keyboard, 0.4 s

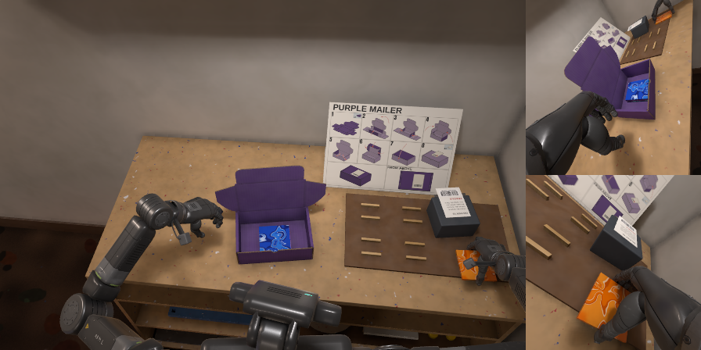R 581 1221 627, 0 100 4, 9 -4 99, 96, tips 15 -12 123, 21 101 126, 4 101 125, -12 100 121, -27 96 106. L -206 1068 677, 7 100 6, -79 9 -61, 37, tips 15 -21 125, 21 -72 125, 4 -73 125, -12 -73 122, -28 -75 109. Base. Camera 1241, -4 77 63, 100 5 0

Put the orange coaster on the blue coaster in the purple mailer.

R> x17 thumb 0 15 3 index 0 -11 0 middle 0 -8 -1 ring 0 -2 1 little 0 -4 2 L> x1
